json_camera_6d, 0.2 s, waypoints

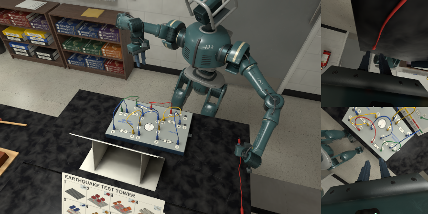R -106 -239 1195, 8 76 65, -76 46 -46, 26. L 455 218 1219, 13 -14 98, -98 -14 11, 26. Base. Camera 1883, 2 -68 -73
{"right": {"position": [-0.106, -0.239, 1.195], "rotation": [0.647, 0.456, -0.611, -0.759, 0.464, -0.457], "gripper": 0.026}, "left": {"position": [0.455, 0.218, 1.219], "rotation": [-0.124, 0.980, 0.154, -0.984, -0.142, 0.111], "gripper": 0.026}, "base": [0.000, 0.000, 0.000]}

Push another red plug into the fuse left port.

{"right": {"position": [-0.106, -0.239, 1.195], "rotation": [0.647, 0.456, -0.611, -0.759, 0.464, -0.457], "gripper": 0.026}, "left": {"position": [0.458, 0.213, 1.236], "rotation": [-0.129, 0.980, 0.154, -0.982, -0.148, 0.117], "gripper": 0.026}, "base": [0.000, 0.000, 0.000]}
